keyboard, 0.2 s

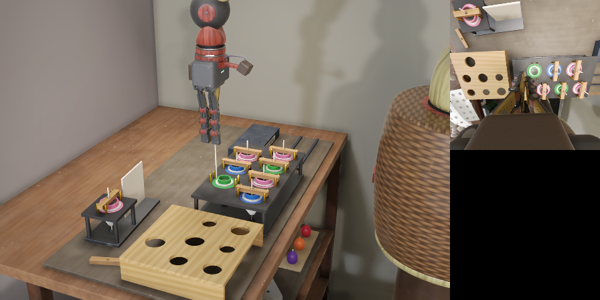R -30 471 1117, 0 100 0, 39 0 92, 1. Base. Camera 687, 0 41 91, 100 0 0

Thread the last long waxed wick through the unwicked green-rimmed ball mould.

> d11 f9 w16 i1 j1 x1
